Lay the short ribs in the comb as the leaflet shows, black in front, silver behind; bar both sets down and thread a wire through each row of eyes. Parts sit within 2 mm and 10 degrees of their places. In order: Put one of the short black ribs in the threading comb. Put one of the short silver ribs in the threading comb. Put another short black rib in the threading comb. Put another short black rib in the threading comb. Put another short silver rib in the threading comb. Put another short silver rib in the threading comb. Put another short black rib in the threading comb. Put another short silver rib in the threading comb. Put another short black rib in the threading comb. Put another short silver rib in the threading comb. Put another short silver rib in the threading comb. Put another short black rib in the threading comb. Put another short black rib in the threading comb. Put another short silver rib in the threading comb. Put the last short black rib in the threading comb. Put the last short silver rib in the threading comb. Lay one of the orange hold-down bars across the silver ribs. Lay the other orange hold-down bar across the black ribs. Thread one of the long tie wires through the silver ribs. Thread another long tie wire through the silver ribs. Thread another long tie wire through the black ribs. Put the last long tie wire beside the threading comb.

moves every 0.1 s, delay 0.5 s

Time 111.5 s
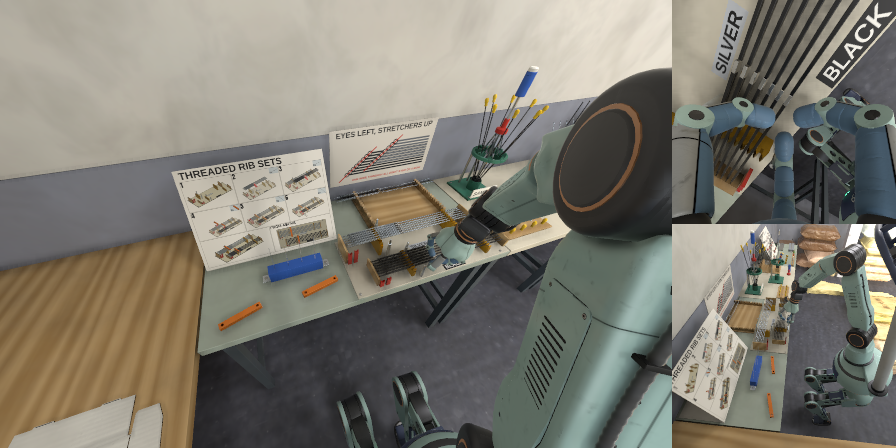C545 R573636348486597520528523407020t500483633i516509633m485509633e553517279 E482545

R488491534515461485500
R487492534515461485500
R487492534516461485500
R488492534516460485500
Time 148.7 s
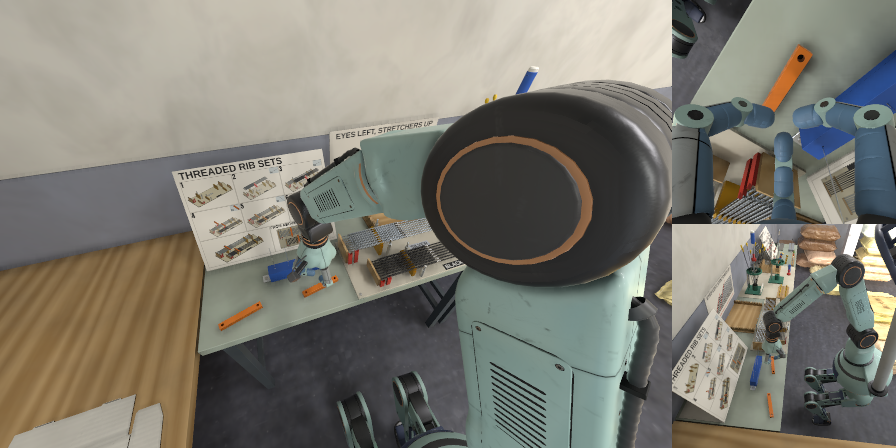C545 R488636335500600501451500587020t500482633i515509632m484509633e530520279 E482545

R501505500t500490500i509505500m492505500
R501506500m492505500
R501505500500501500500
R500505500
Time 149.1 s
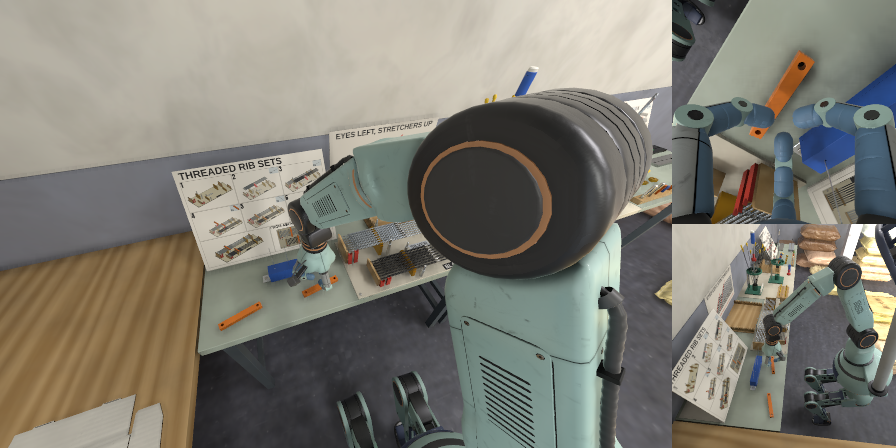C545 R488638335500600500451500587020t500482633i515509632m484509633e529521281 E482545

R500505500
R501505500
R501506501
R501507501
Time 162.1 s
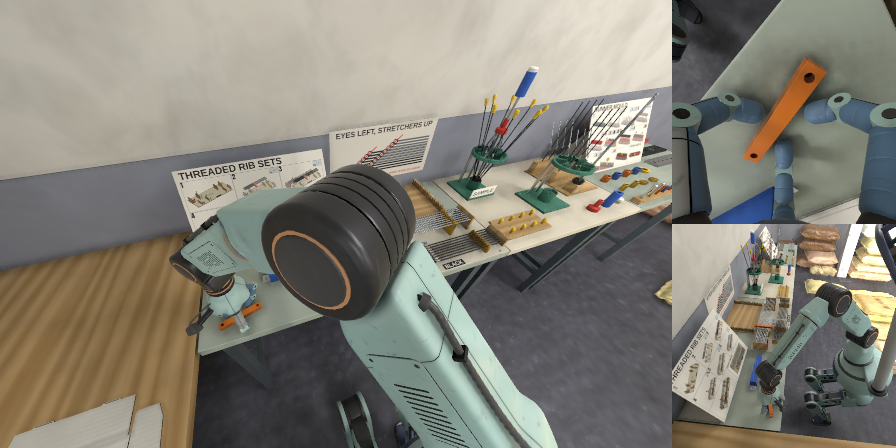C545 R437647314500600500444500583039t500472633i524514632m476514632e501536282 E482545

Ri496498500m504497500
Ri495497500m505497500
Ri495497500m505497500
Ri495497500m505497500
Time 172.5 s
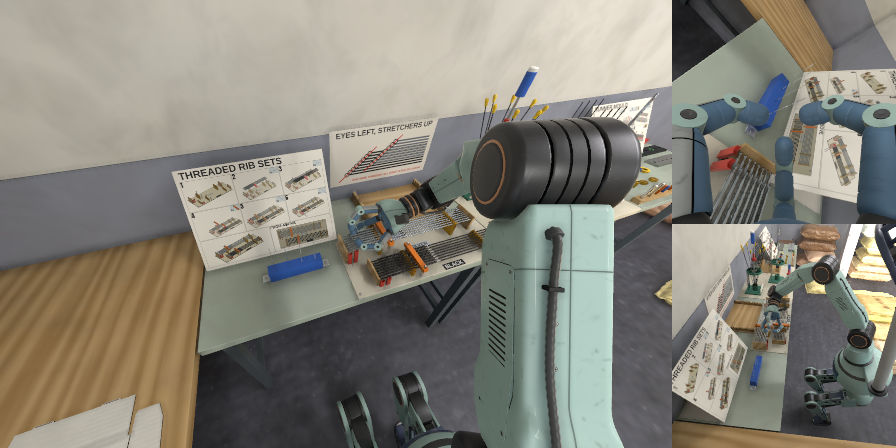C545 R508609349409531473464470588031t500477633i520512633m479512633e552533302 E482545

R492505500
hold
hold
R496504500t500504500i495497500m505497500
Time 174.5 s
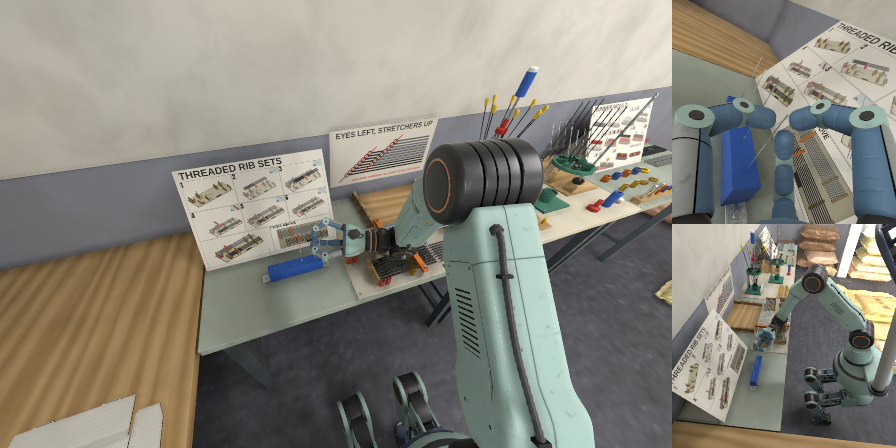C545 R483618353400500504504499600014t500484632i512507632m487507632e543541310 E482545

Rt500502497i497497496m504498496
R501498499i497498496m503498496
R502496499t500504498i496498497m504498497
R502492499t500503499i496498498
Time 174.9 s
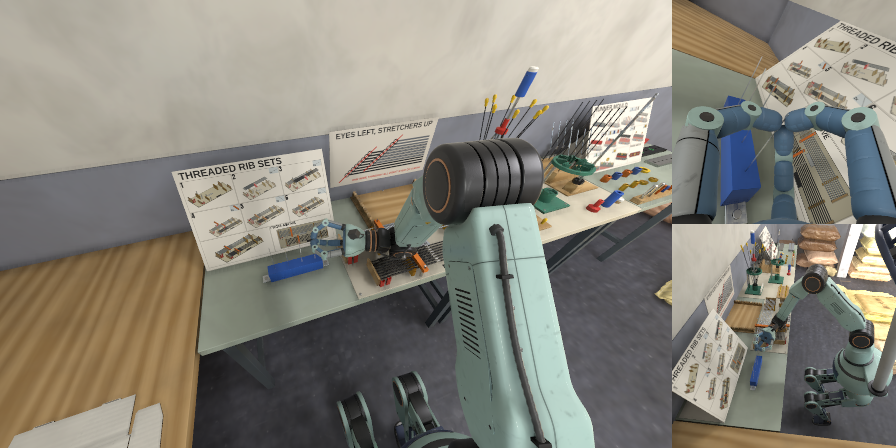C545 R483618353400500504504499600003t500490633i508505633m492504633e543541309 E482545

R501487499
R501485500
R501484500t500504501i497498500m504499500
R502483498502498499500
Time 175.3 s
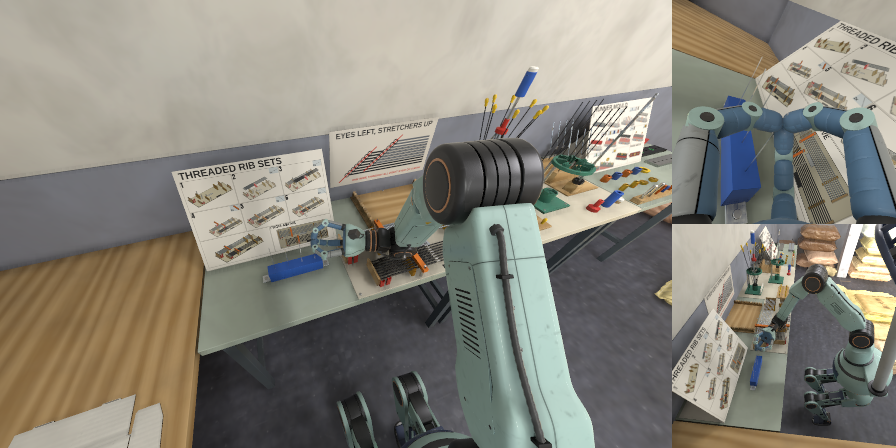C545 R483617352400500504504499600001t500490632i507504632m493504632e543541309 E482545

R506481493507495497500
R511484487513491495500t500502498i495497497m505497497
R516491481518487492500t500504497i493496495m506496495
R519498478521484490500
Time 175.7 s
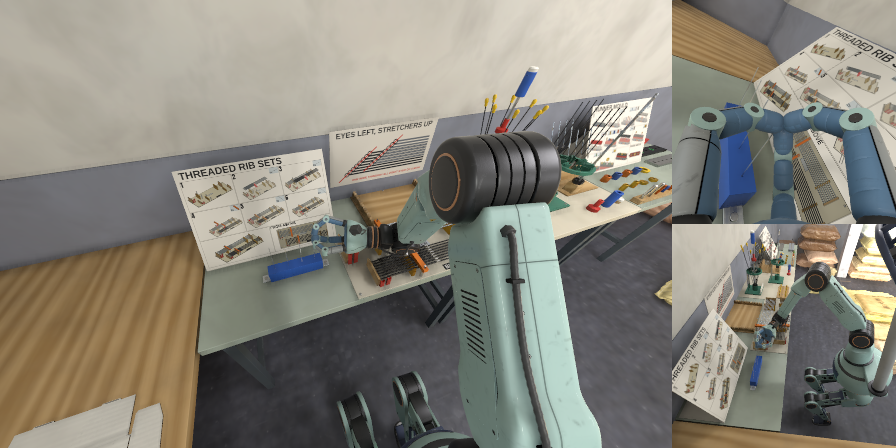C545 R484612352400500504504499600000t500492632i507504632m493503632e544538306 E482545

R520500476523483489500
R520500476523483489500
R519500476523484490500
R519502478523483489500
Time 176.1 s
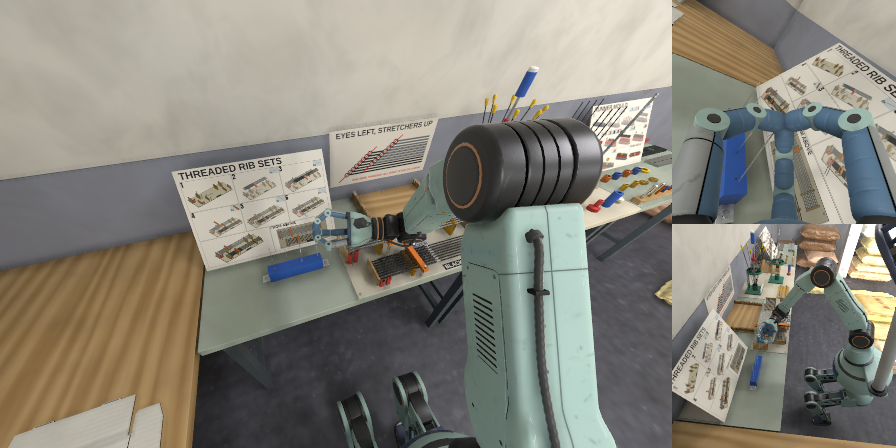C545 R486605349400505497496489599000t500493634i507504634m493504634e545532301 E482545

R519506480523483489500
R519511484523483489500
R518516488523483489500
R518520491523483489500
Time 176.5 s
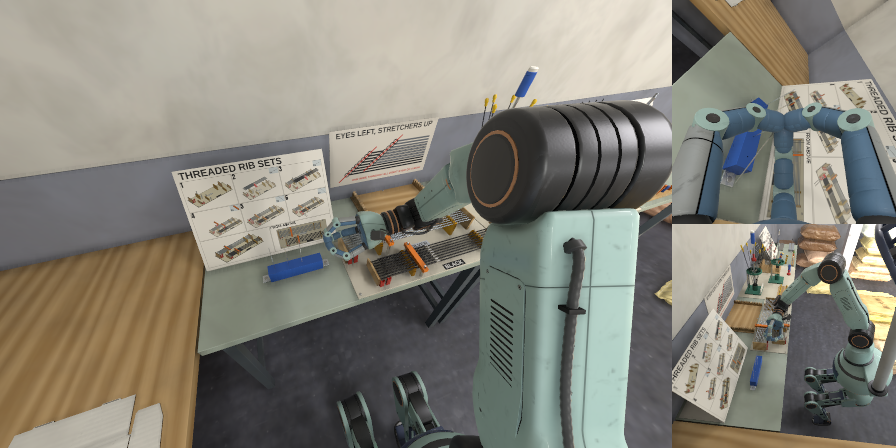C545 R495605338405524479471461587000t500493633i506504634m493503634e547526294 E482545

R518521492523484488500
R518522492522484488500
R517522493523484489500
R517522493523484489500
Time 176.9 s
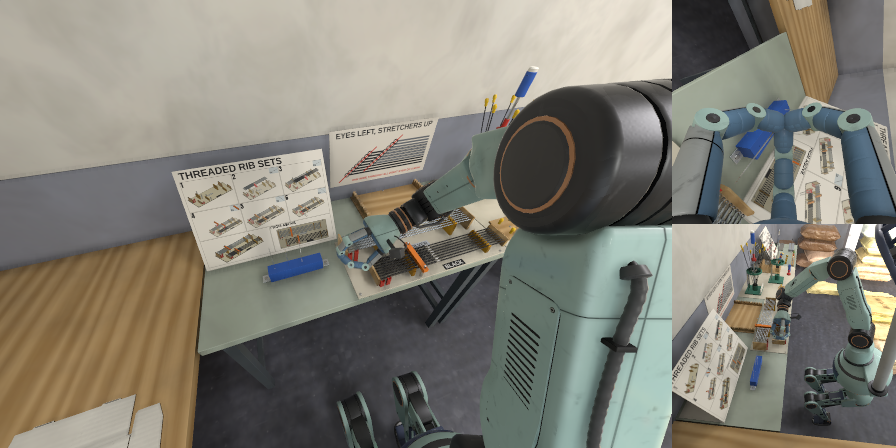C545 R503609329417547470445442560000t500493633i506504634m493503634e547520285 E482545

R517522492523484488500
R514523493522485489500
R507525496520485490500
R503520498515489492500
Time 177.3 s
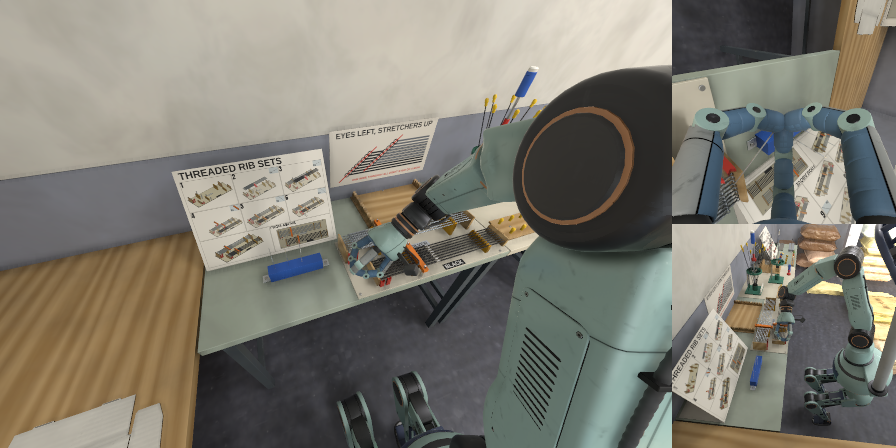C545 R512618326434570472425438523000t500493633i506504634m493503634e546517279 E482545

R501509499508495495500
hold
hold
hold
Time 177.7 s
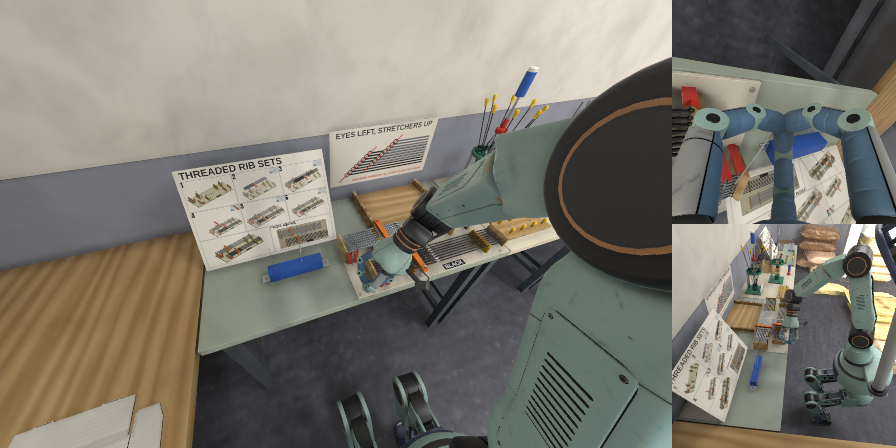C545 R519629323452586485415450484000t500493633i506504634m493503634e545514271 E482545

R497501506497500499500
R494501512494500499500
R495501513493500498500
R497500510495500498500
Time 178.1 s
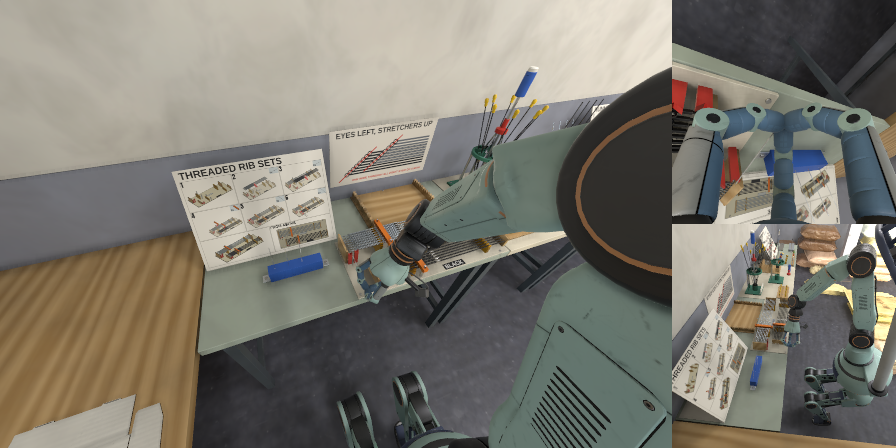C545 R520634323460591493414460469000t500493633i506504634m493503634e545513269 E482545

R497500509497500499500
R496500510
R496500510
R497500510
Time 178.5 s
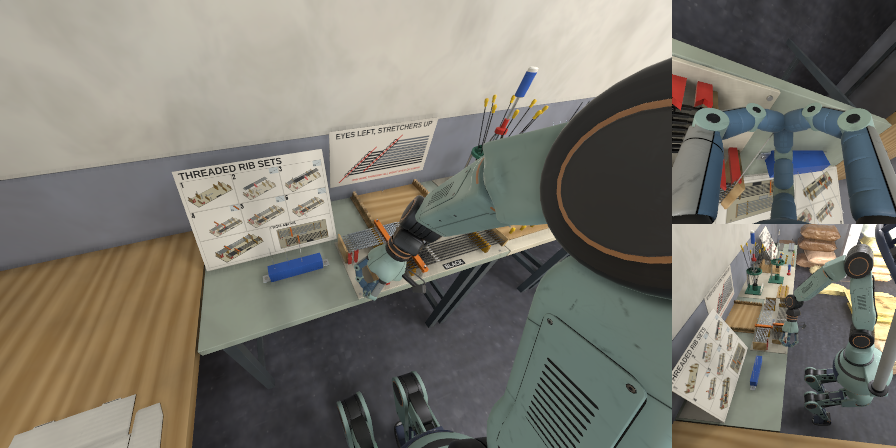C545 R519634325461591489414459470000t500493633i506504634m493503634e544514272 E482545

R497500510
R497500510
R498500506
R499500503
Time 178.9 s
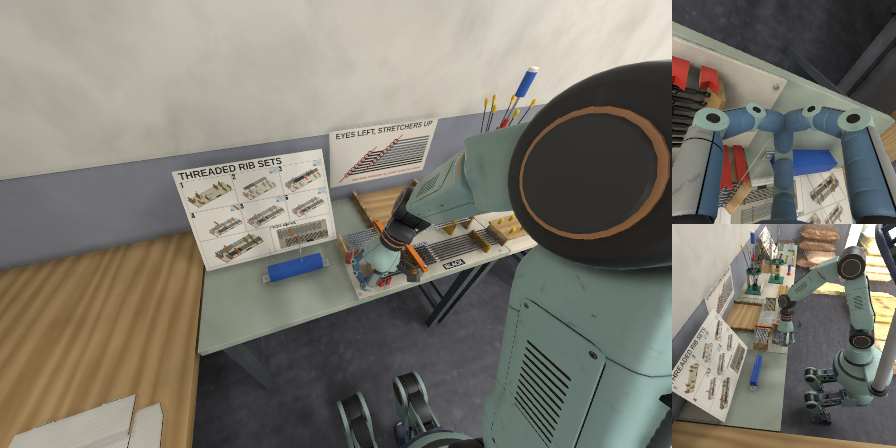C545 R517634329463591484413460473000t500493633i506504634m493503634e544517277 E482545

hold
hold
hold
R500500502
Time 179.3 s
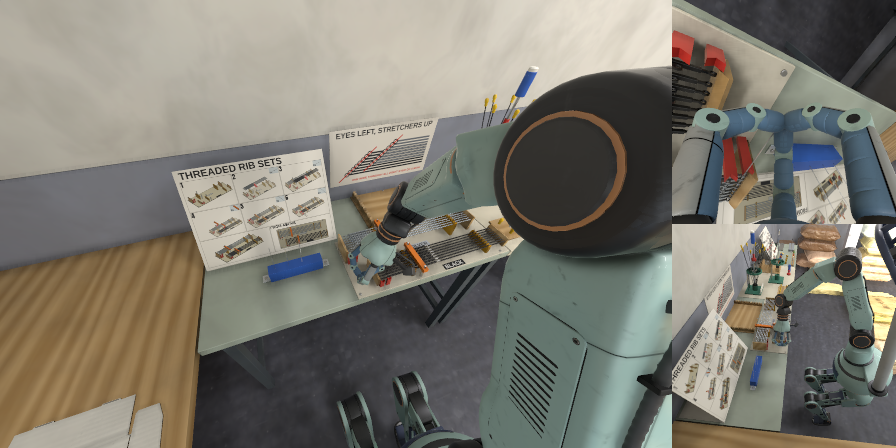C545 R516634334463591484413460472000t500493633i506504634m493503634e543518280 E482545

R499500504
R498501505
R498500506
R498500506
R498500505
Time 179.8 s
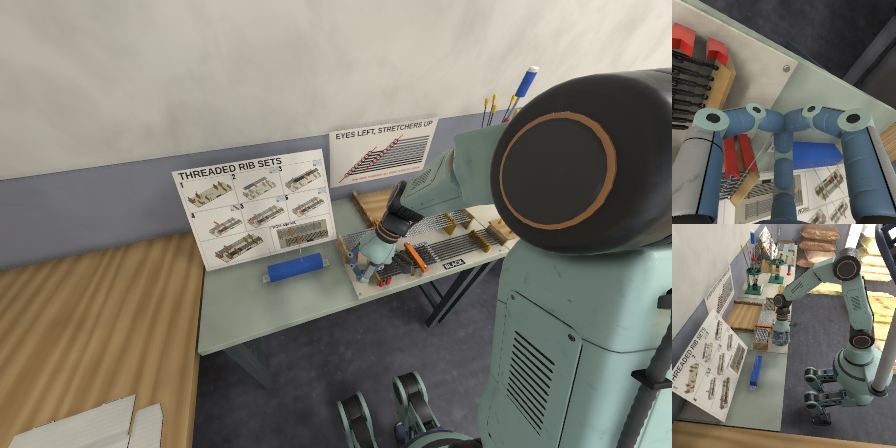C545 R516634334462591485413460472000t500493633i506504634m493503634e543518281 E482545

R498501505
R498500506
R498500506
R498500505
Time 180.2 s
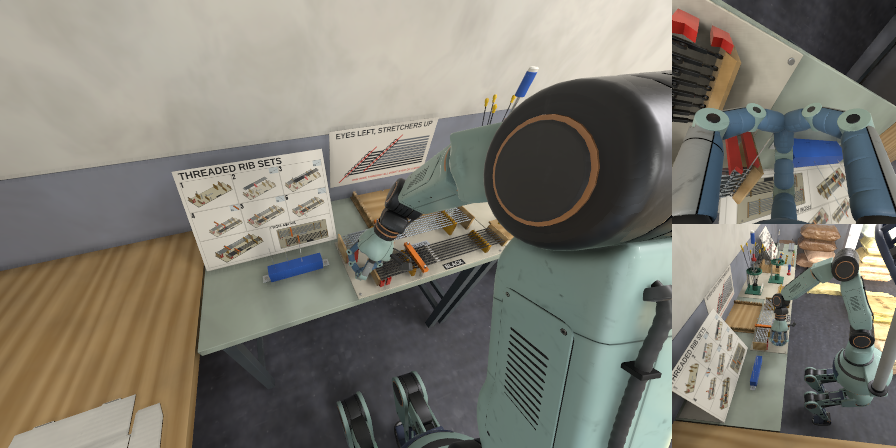C545 R515634337463591485413460472000t500493633i506504634m494504634e543519282 E482545

R498500505
R498500506
R498501506
R498501505
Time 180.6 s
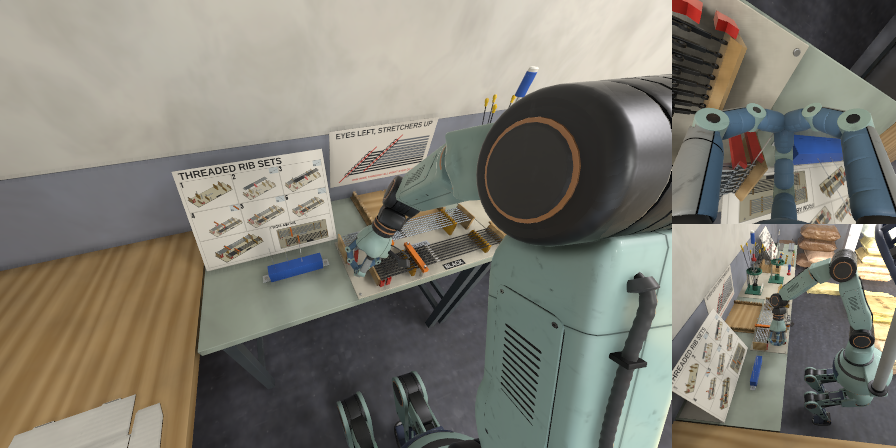C545 R514634339463591485413460473000t500493633i506504634m494504634e543520284 E482545

R498500505
R500500498
hold
hold
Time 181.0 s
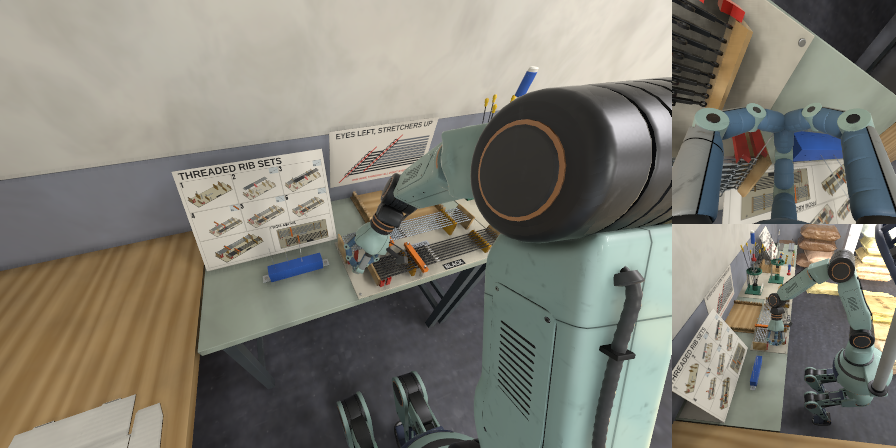C545 R514634342463591485413460472000t500493633i506504634m494504634e542521285 E482545

hold
hold
hold
R501501497
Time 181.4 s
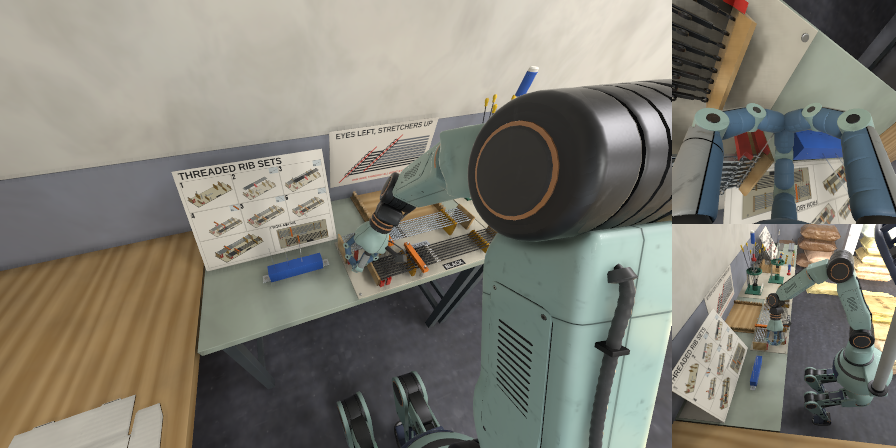C545 R513634342462591485413460472000t500493633i506504634m494504634e542521286 E482545

R502501494
hold
hold
R500500500
hold
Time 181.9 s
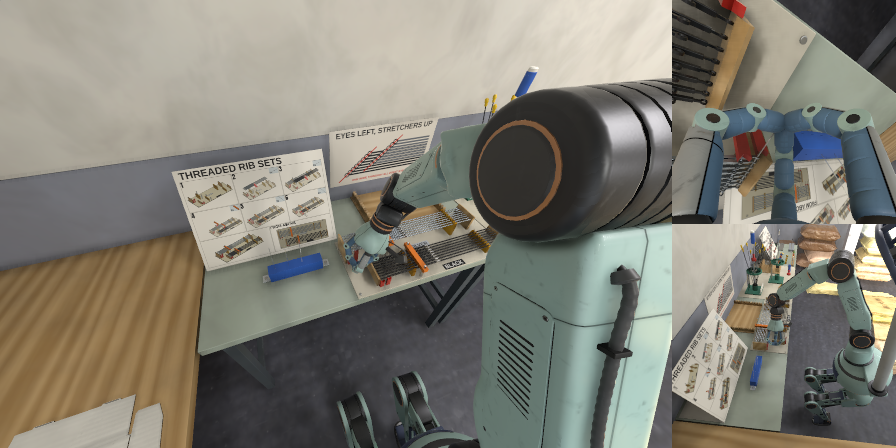C545 R513634342462591485413460472000t500493633i506504634m494504634e542521286 E482545

hold
R499500502
R499500504
R498501506
R498501506
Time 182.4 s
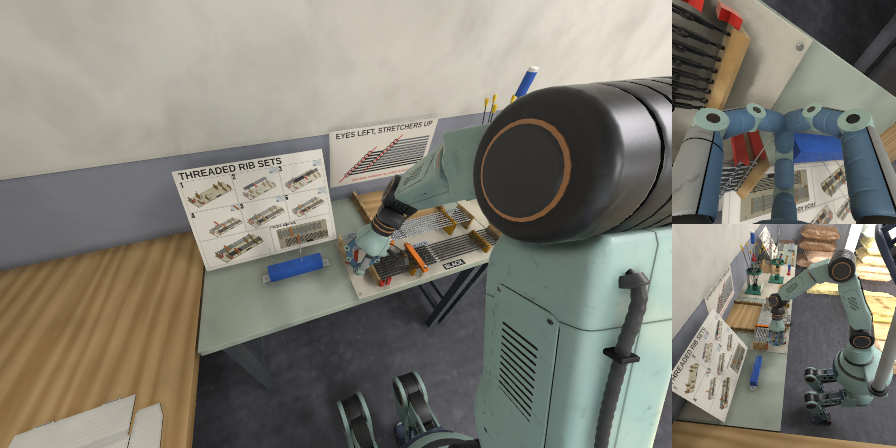C545 R514635340462591485413460472000t500493633i506504634m494504634e542521285 E482545

R500500500
hold
hold
hold
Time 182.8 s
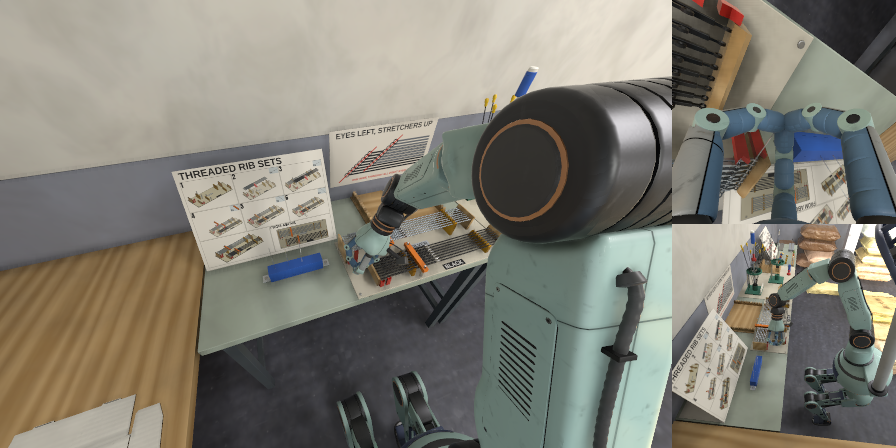C545 R514634341462591485413460472000t500493633i506504634m494504634e542521285 E482545

hold
hold
hold
R501500497
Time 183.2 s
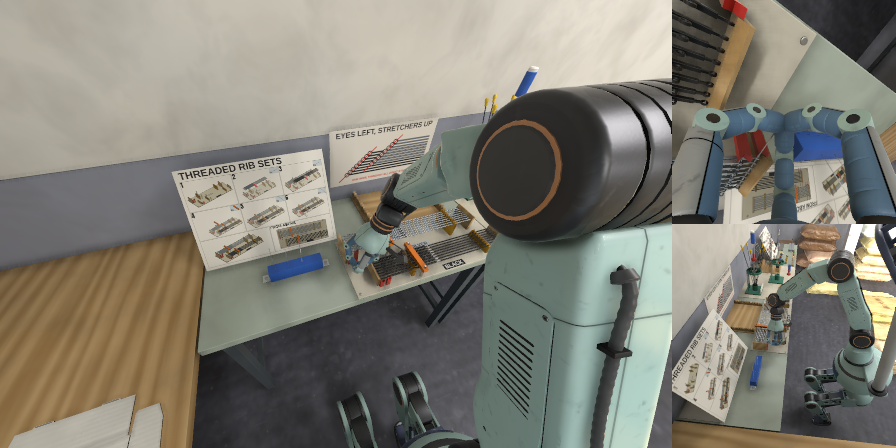C545 R514634342462591485413460472000t500493633i506504634m494504634e542521286 E482545

R501500494
R501499495
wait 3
R500500501
R499500503
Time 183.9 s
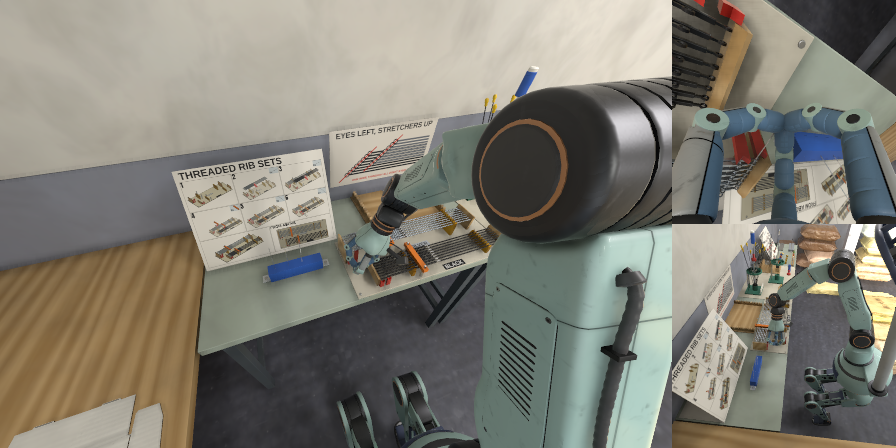C545 R514634341462591485413460473000t500493633i506504634m494504634e542521285 E482545

R498501505
R498501506
R498500506
R500500498
R501500496
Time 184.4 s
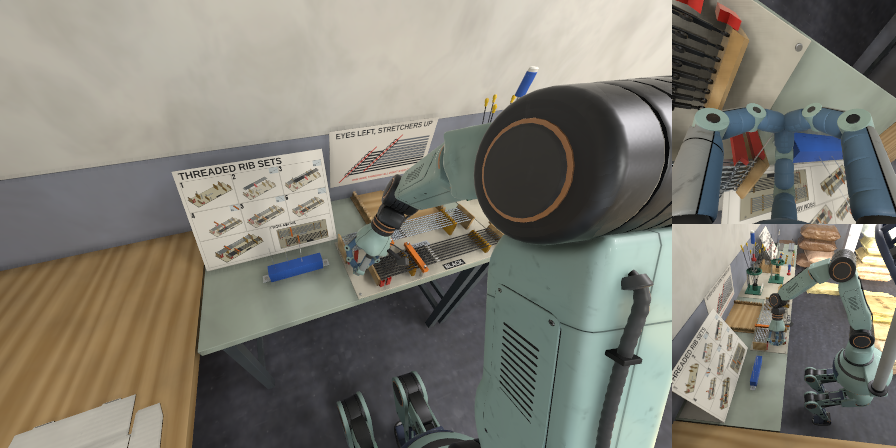C545 R514634340462591485413460473000t500493633i506504634m494504634e542520285 E482545

hold
hold
hold
hold
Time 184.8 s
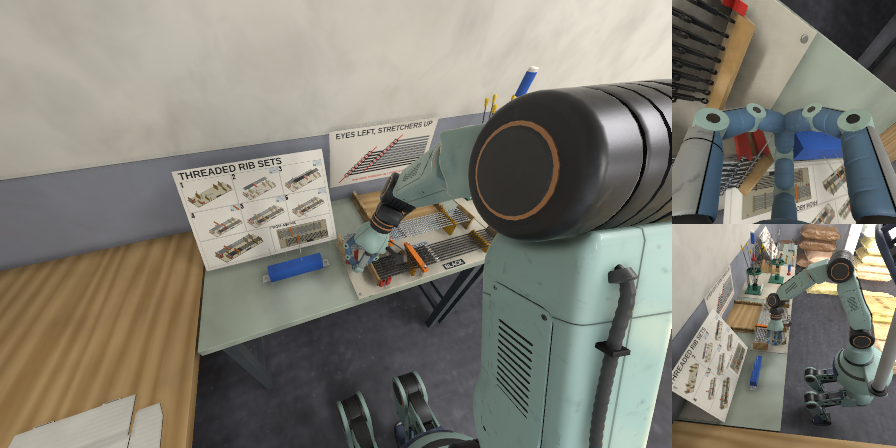C545 R513634343462591485413460473000t500493633i506504634m494504634e542521286 E482545

R502500497
R503501494
hold
hold
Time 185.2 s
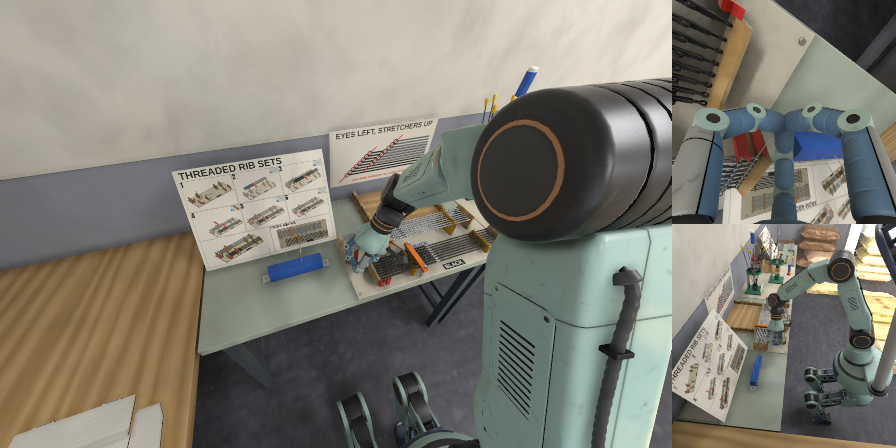C545 R514634342462591485413460472000t500493633i506504634m494504634e542521285 E482545

R500500500
hold
hold
R499500502
R498500504
